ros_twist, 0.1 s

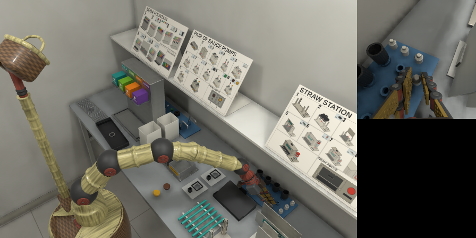R 772 -521 41, 31 -56 -77, -87 -49 0, 20. Base. Camera -133 -950 1398, 46 60 -65, 79 -62 -2

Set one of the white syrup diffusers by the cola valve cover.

twist: {linear: {x: -0.005, y: 0.028, z: 0.063}, angular: {x: 0.01, y: 0.01, z: 0.04}}
gripper: {position: 0.016}
cmd_vel: {linear: {x: 0.000, y: 0.000}, angular: {z: 0.00}}
